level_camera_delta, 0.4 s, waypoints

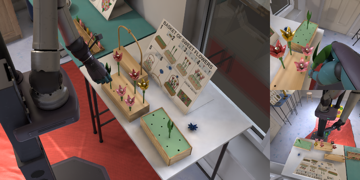R -121 1258 1077, 37 90 21, 49 0 -87, 0, tips 15 38 124, 16 55 125, 7 44 68, -10 41 61, -21 40 55. Base. Camera 2284, 0 78 62, 100 0 0

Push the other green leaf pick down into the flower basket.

R605467394500526501500t500504499i501497499m500500500r500500500l500500500 B500500500
